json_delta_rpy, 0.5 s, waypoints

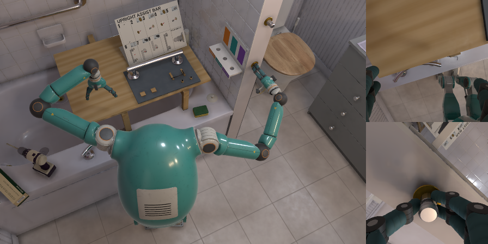R 522 -570 1016, 93 37 2, -27 64 72, 13, tips 0 -16 145, 12 14 146, -12 15 147. L 398 292 973, 0 0 -100, 1 -100 0, 126, tips 0 75 145, 12 -74 147, -12 -74 147. Base. Camera -623 -63 2329, 52 -5 -85, -6 -100 2

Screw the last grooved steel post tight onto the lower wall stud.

{"right": {"position": {"x": -0.6, "y": 2.1, "z": 1.3}, "rotation": {"roll": 63.9, "pitch": 18.8, "yaw": 13.3}, "grip": 0.00, "thumb": {"thumb_x": 0.0, "thumb_y": 18.3, "thumb_z": -8.4}, "index": {"index_x": 0.0, "index_y": -12.1, "index_z": -5.0}, "middle": {"middle_x": 0.0, "middle_y": -16.1, "middle_z": -6.3}}, "left": {"position": {"x": -0.1, "y": 0.2, "z": -0.1}}, "base": {"forward": -0.1, "left": 0.0, "turn_left": 0.0}}
